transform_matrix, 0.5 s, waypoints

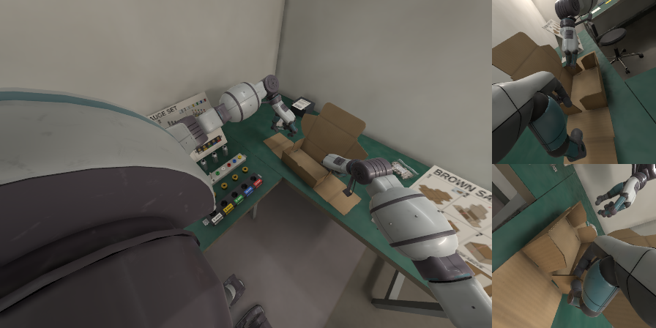R 726 125 860, 48 -3 -88, 8 100 0, 0, tips 24 47 132, 28 65 135, 9 56 79. L 699 426 909, 2 -9 -100, -23 97 -9, 32, tips 24 -22 137, 24 -94 138, 9 -54 93. Base. Camera 107 55 1514, 40 46 -79, 75 -66 0
right matrix: -0.874 0.079 0.480 0.726 0.072 0.997 -0.034 0.125 -0.481 0.005 -0.877 0.860; gripper: 0.000; thumb: 0.024 0.047 0.132; index: 0.028 0.065 0.135; middle: 0.009 0.056 0.079
left matrix: -0.972 -0.233 0.016 0.699 -0.233 0.968 -0.090 0.426 0.005 -0.092 -0.996 0.909; gripper: 0.032; thumb: 0.024 -0.022 0.137; index: 0.024 -0.094 0.138; middle: 0.009 -0.054 0.093
base: 0.000 0.000 0.000

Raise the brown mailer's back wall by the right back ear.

right matrix: -0.878 0.077 0.472 0.729 0.066 0.997 -0.040 0.123 -0.474 -0.004 -0.880 0.847; thumb: 0.027 0.067 0.122; index: 0.032 0.046 0.121; middle: 0.009 0.055 0.079
left matrix: -0.939 -0.339 0.054 0.726 -0.344 0.925 -0.160 0.505 0.004 -0.169 -0.986 0.829; index: 0.023 -0.094 0.138
